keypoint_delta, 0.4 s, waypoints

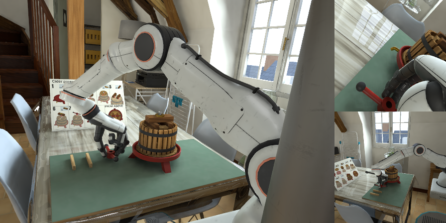R -200 418 859, 2 100 1, 86 -3 52, 26, tips 22 41 176, 33 89 178, 9 88 178, -14 59 81, -31 59 74. Base. Camera 463, 2 25 97, 100 -9 0

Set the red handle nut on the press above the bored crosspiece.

R503448499516500503480501500t501516496i499491497m500493497r499502498l500500499 B500500500
